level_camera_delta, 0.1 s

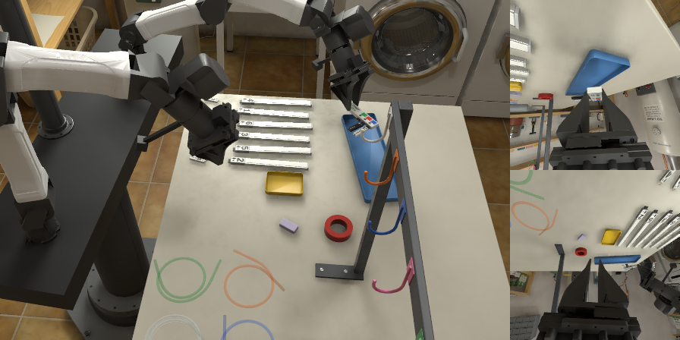R -77 770 708, 56 83 8, 1 -10 99, 14. L 245 887 1001, 41 71 -57, 82 -1 57, 23. Camera 961, 0 75 66, 100 0 0

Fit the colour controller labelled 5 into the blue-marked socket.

R500500500500500500500 L502501499500500500490
